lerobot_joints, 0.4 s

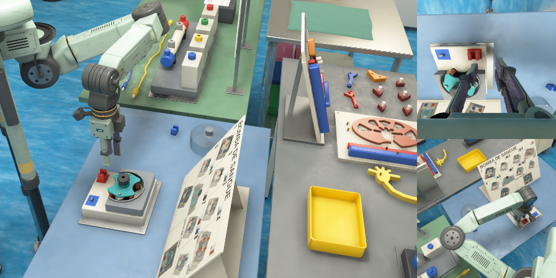R joints 10 108 75 127 67 91 82, 306 -352 106, 0 -1 -100, 65 76 -1, 35. Torso joints 616. Base. Camera 41 -1254 975, 41 63 -66, 86 -50 6
{"j1.pos": 9.5, "j2.pos": 107.6, "j3.pos": 74.9, "j4.pos": 126.9, "j5.pos": 67.3, "j6.pos": 90.7, "j7.pos": 81.7, "grip.pos": 30, "t1.pos": 615.9, "forward.pos": 0.0, "left.pos": 0.0, "turn_left.pos": 0.0}

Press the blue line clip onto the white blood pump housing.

{"j1.pos": -5.9, "j2.pos": 102.8, "j3.pos": 72.1, "j4.pos": 127.5, "j5.pos": 69.0, "j6.pos": 95.8, "j7.pos": 98.8, "grip.pos": 30, "t1.pos": 615.9, "forward.pos": 0.1, "left.pos": -0.1, "turn_left.pos": 0.0}
